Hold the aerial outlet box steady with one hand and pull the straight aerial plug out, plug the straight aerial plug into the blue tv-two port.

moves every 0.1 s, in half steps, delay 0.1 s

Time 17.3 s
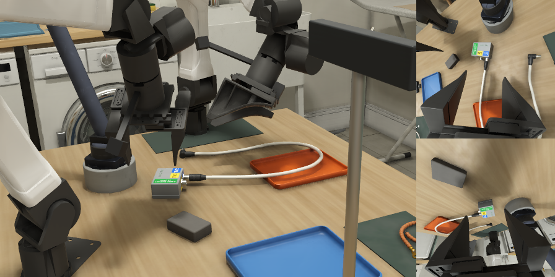C521 R474584461506589545400503508075 L498582494448574458500549587074

hold
hold
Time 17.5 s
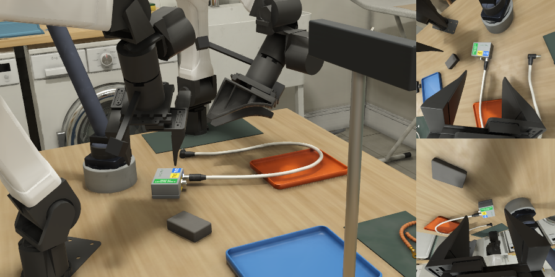C521 R474584461506589545400503508075 L498582494448574458500549587074

hold
hold
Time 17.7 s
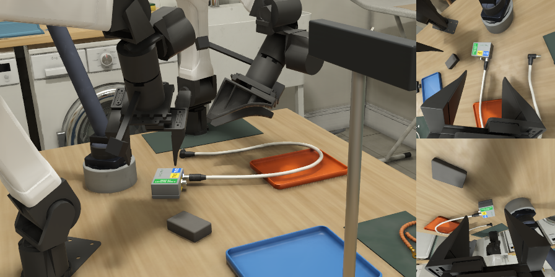C521 R474584461506589545400503508075 L498582494448574458500549587074

done
